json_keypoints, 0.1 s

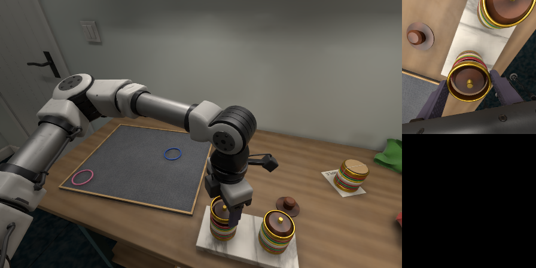R 552 -288 121, 0 0 -100, -74 -67 0, 68. Base. Camera 285 -335 538, 75 29 -60, 34 -94 -2
{"arm": {"points": [552.1, -288.1, 240.9, 585.2, -258.0, 121.1, 519.7, -317.3, 120.6]}, "base": [0.0, 0.0, 0.000]}

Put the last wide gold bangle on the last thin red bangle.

{"arm": {"points": [552.0, -287.9, 227.9, 589.3, -254.3, 108.1, 515.6, -320.9, 107.6]}}
